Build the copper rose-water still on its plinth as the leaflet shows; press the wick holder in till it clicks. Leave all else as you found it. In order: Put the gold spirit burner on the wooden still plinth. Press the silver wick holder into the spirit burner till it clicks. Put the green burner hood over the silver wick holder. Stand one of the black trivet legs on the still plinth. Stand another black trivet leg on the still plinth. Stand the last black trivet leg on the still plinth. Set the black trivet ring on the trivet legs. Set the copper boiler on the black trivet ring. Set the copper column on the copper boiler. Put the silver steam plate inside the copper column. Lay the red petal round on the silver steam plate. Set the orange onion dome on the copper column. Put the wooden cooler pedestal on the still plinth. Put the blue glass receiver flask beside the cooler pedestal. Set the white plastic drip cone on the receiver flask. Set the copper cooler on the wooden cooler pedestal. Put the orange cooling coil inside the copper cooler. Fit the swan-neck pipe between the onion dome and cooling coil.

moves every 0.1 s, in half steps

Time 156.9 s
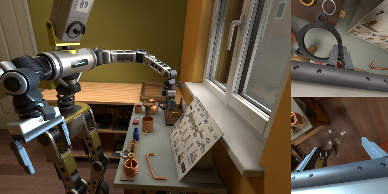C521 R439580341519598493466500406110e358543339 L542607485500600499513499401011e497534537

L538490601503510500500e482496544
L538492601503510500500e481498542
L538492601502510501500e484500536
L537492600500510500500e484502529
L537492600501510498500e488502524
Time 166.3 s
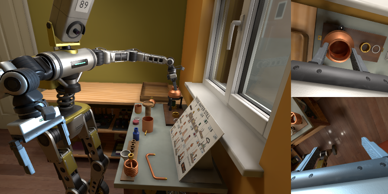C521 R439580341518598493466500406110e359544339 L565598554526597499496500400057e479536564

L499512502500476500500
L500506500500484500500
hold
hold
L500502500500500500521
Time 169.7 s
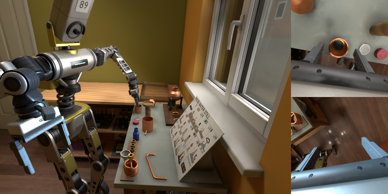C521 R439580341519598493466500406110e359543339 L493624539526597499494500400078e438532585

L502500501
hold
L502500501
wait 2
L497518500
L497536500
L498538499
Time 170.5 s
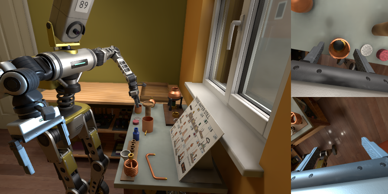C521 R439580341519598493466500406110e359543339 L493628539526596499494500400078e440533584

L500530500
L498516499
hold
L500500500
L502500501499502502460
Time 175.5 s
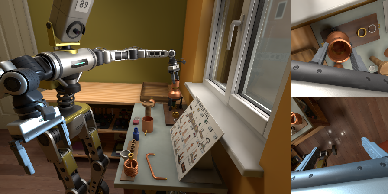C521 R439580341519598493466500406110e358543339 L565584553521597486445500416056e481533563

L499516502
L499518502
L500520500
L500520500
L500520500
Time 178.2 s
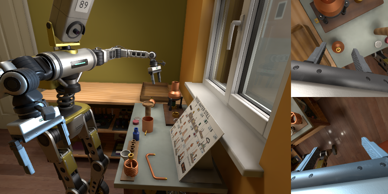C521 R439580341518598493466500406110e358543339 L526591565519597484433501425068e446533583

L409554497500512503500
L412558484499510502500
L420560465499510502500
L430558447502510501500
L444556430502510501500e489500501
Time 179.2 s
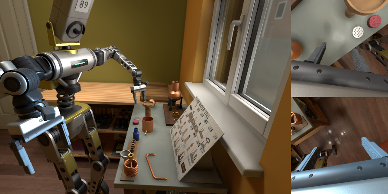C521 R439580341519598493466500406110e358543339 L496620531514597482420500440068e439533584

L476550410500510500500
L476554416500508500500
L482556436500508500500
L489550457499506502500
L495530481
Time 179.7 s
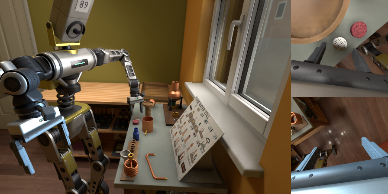C521 R439580341518598493466500406110e358543339 L491634513512597481416500446068e459538578

L498510496
hold
hold
hold
hold
L501518498
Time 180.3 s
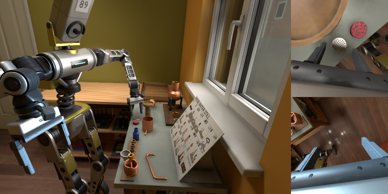C521 R439580341519598493466500406110e358543339 L491635513512597481416500446068e460538577

L501534498
L500536500503500500500
L499528502
L499516502500500500500
hold
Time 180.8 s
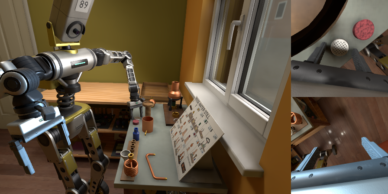C521 R439580341519598493466500406110e358543339 L491642513512597481416500446068e465541575

hold
L500500500500500500472
hold
hold
hold
hold
L500500500500500500493
L500500500500500500504
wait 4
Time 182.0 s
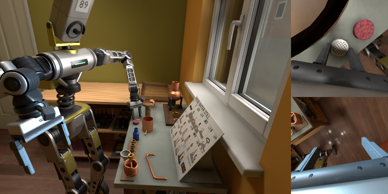C521 R439580341519598493466500406110e358543339 L491642513512597481416500446046e465541575

L500472500500498500500
L500442500500492500500
L502418501500486500500
L503402505500482500500
L505394509500480500500
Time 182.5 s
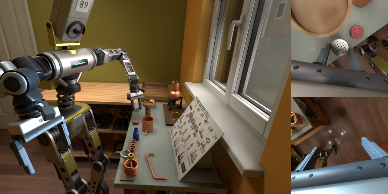C521 R439580341519598493466500406110e358543339 L492622514515597483422500437046e455536580

L507392511500478500500
L509392515500478500500e448494516
L511394522500478500500e449502512
L516396531500478500500e457504508
L522400539499478502500e466508506
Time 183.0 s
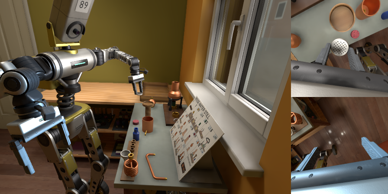C521 R439580341519598493466500406110e358543339 L495593520518597486437501422046e441534584

L531412554499478502500
L538428567502480501500
L546452582502478501500
L554472591500478500500
L564484589500478500500
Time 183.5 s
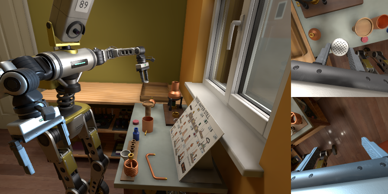C521 R439580341519598493466500406110e358543339 L506578541519597489454499411046e435535585

L574490579501478498500
L589492565501478498500
L599492550501478498500
L604490531501478498500
L609490515501478498500
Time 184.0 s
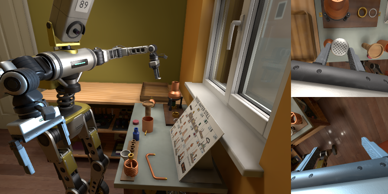C521 R439580341519598493466500406110e358543339 L531576556521597493473499404046e449533582

L612492499503480500500
L613496492503480500500
Re500502500 L610500487501478498500e592488441
L601508487503480497500e583484437
L574518491503486497500e559494450
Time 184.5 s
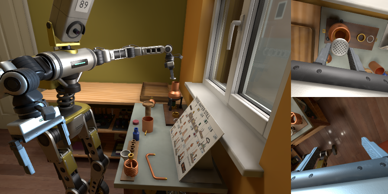C521 R439581341519598493466500406110e358543339 L559576554521598498491500400046e475530568

L544528494501492498500
L520522498501496498500
hold
hold
hold
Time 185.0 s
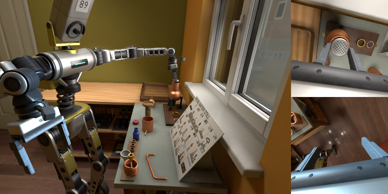C521 R439580341519598493466500406110e358543339 L563579554522597499494501400046e480531564

L500504500
L500508500498500499500
L498510499
L500510500
L500510500
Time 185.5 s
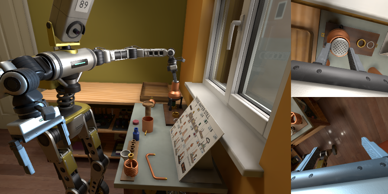C521 R439580341519598493466500406110e358543339 L563582554523597499494500400046e479532564

L500510500
L500506500
hold
hold
L500500500500500500522
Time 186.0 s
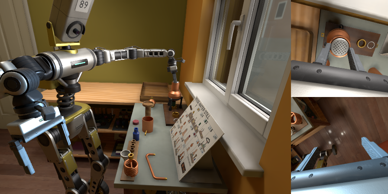C521 R439580341519598493466500406110e358543339 L563583554523597499494500400050e479532564

hold
hold
hold
hold
hold
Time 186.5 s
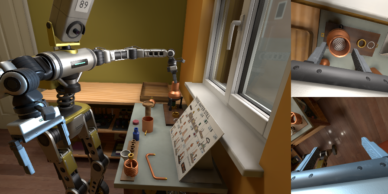C521 R439580341519598493466500406110e358543339 L563583554523597499494500400068e479532564

L484476492500496500500
L461456484500490500500
L434464474499484502500
L411488463500478503496
L401502457500474503500
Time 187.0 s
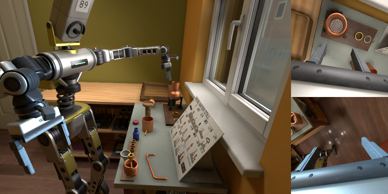C521 R439580341518598493466500406110e358543339 L547576547522597502508500400064e470531572

L398506455499474502500
L399508450499476502500
L402510446499476504500
L407512439499474504500
L410512433499474502500
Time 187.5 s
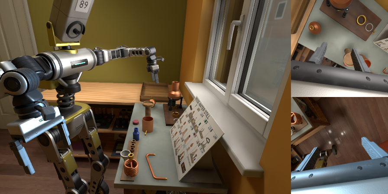C521 R439580341518598493466500406110e358543339 L521579532520598507532500405064e459533578

L415510427499474502500
L419510423499474504500
L427514416499474504500
Re500502500 L432522416497474503500e556494466
L438540421499474502500e561496460
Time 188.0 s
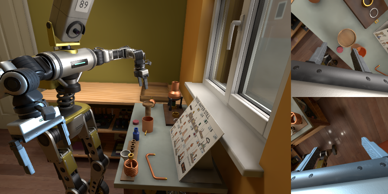C521 R439580341518598493466500406110e358543339 L501583510517598511554500416064e467532574

L448560431499474502500
L458584444497474503500
L469596459496474502500
L477604471497476500500
L484606479499476502500
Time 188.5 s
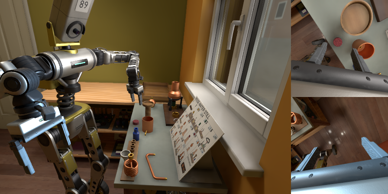C521 R439580341519598493466500406110e359543339 L491608498513598513572500431064e481539562

L489608485499474502500e523540469
L494606492497476500500e516538471
L497592497498482499500
L497572500500486500500
L500540500
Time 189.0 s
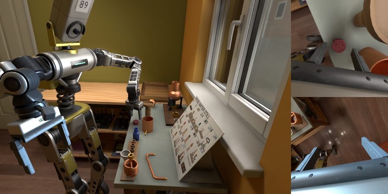C521 R439580341519598493466500406110e359544339 L490632496510598515583500445064e485550555

L500512500
L500500500
hold
L500502500
L498516499
L498532499
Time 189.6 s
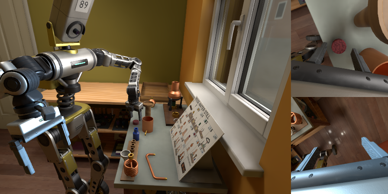C521 R439580341519598493466500406110e359544339 L490634496510598515583500445064e485551554

L500534500497500500500
L500528500
L500514500
hold
L500500500
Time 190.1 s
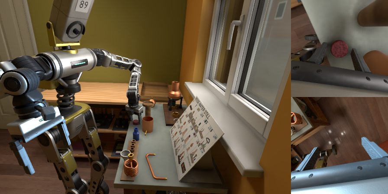C521 R439580341519598493466500406110e359544339 L490640496510599514583500445064e485554553

L500500500500500500472
hold
hold
hold
hold
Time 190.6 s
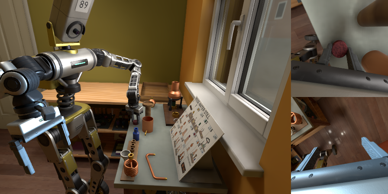C521 R439580341519598493466500406110e359544339 L490640496510599514583500445037e485554553

hold
hold
L500474500
L502446501500500500497
L503422503500500500496e498460519
L505406504500500500509
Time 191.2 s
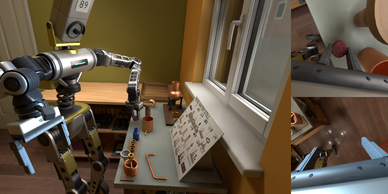C521 R439580341519598493466500406110e359543339 L490630496510599514583499445035e485549556

L509398508
L514398511
L519402515
L514438511
L506480505
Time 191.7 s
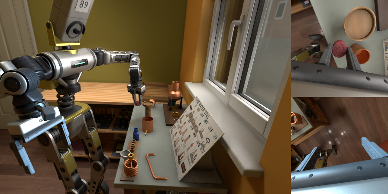C521 R439580341519598493466500406110e359543339 L493605499510599513583499445036e481539563

hold
hold
L503474503
L509448508
L524432518
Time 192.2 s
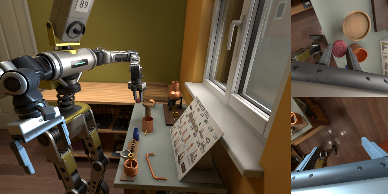C521 R439580341519598493466500406110e358543339 L495599500510599514583499445036e480537564

L541428532
L558434545
L572448554
L578462559
L581472562
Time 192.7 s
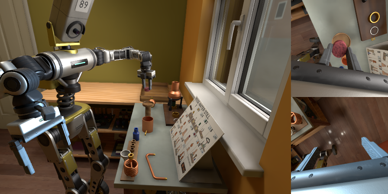C521 R439580341519598493466500406110e358543339 L511583513509599513583500445036e473533570

L583478563
L583482563
L584482564
L584482564e512492489
L583482563e518490484
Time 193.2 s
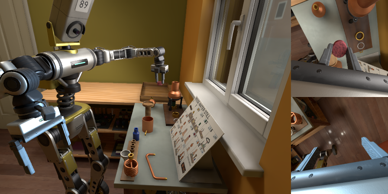C521 R439580341519598493466500406110e358543339 L533578530509599513583500445036e474532569

L584484561e522490479
L584486561
L584486561
L583492560
L576500555
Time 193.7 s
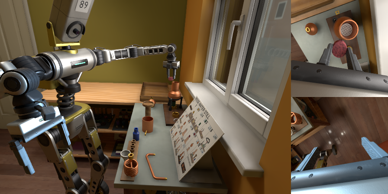C521 R439580341519598493466500406110e359544339 L556574548509599513583500445036e482530561

L555514540
L533524522
L515518510
L506508502
hold
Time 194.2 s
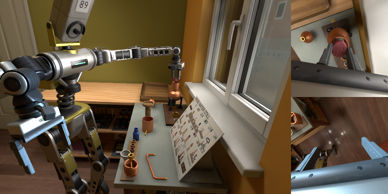C521 R439580341519598493466500406110e359544339 L564578554509599513583500445036e487531555

hold
hold
hold
L501504498
L501508498
L500512497
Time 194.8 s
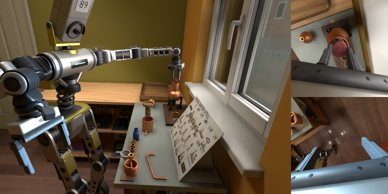C521 R439580341519598493466500406110e359544339 L564579554510599514583499445036e487531555

L500514497
L500516500
L500516500
hold
L500502500
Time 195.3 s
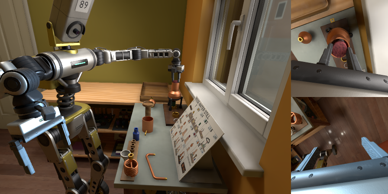C521 R439580341519598493466500406110e359544339 L564582554510599514583499445036e487532555

hold
hold
L500500500500500500511
hold
hold
hold
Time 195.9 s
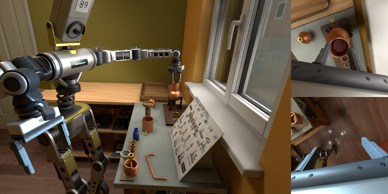C521 R439580341519598493466500406110e359544339 L564582554510599514583499445047e487532555

hold
hold
L496466502
L488438505503500500500
L458456517504500498500
